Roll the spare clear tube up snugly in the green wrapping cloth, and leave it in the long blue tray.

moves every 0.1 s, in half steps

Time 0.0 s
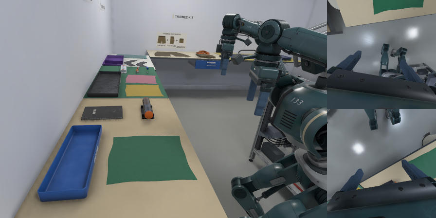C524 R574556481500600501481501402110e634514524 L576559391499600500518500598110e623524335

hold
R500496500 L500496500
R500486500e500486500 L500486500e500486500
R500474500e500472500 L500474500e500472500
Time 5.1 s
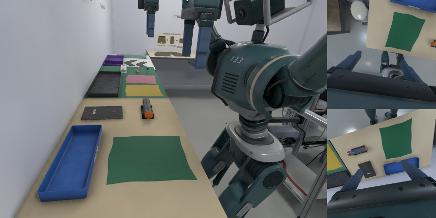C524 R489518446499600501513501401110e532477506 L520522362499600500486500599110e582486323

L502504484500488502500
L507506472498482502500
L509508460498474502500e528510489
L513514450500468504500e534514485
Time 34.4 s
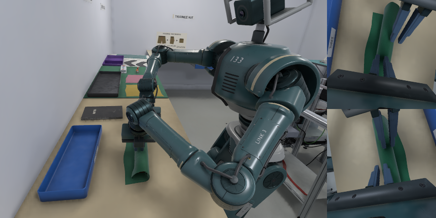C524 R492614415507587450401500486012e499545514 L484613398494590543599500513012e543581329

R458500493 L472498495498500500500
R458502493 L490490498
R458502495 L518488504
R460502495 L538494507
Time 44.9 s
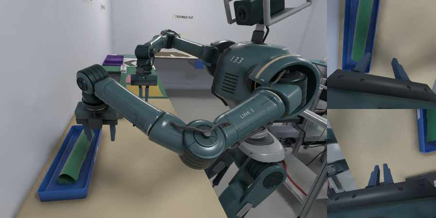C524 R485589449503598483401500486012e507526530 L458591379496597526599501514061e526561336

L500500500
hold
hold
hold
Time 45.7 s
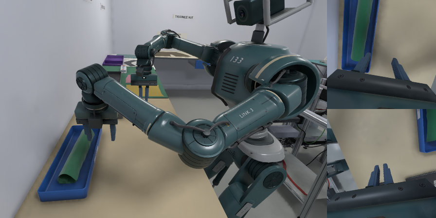C524 R485589449503598483401500486012e507526530 L458591379496597525599500514061e525561336

hold
hold
hold
hold
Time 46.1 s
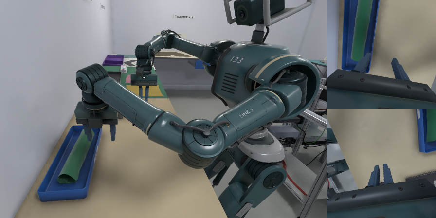C524 R485589449503598483401500486012e507526530 L458591379496597525599500514061e525561336

done
